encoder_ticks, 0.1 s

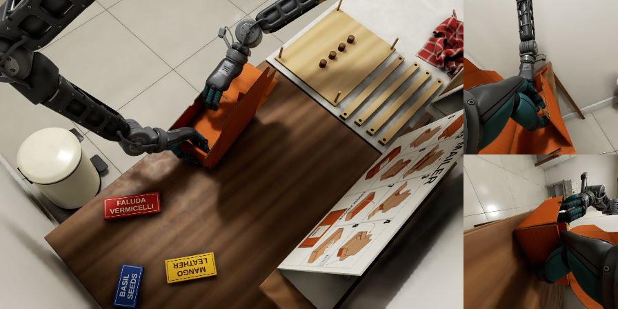R joints -28 55 -47 94 -30 22 -24, 137 -214 20, 60 27 -76, -40 91 1, 3, tips 15 38 123, 19 56 124, 4 57 124, -12 57 121. L joints -6 27 -95 90 -77 -30 84, 7 -87 41, 14 -30 -94, -39 86 -34, 18, tips 15 -30 124, 21 -63 126, 4 -64 125, -12 -64 122. Torso joints 598. Base. Camera 580 -443 1079, -34 27 -90, 53 84 5
1726,2669,1518,3113,1711,2298,1773,3,15,38,123,19,56,124,4,57,124,-12,57,121,1976,2352,964,3072,1174,1705,3005,18,15,-30,124,21,-63,126,4,-64,125,-12,-64,122,598,0,0,2048

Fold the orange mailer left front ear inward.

1685,2649,1558,3107,1731,2299,1736,0,20,72,104,20,37,115,5,47,120,-12,53,120,1985,2358,960,3075,1173,1725,3008,19,15,-30,124,21,-63,126,4,-64,125,-12,-64,122,598,0,0,2048
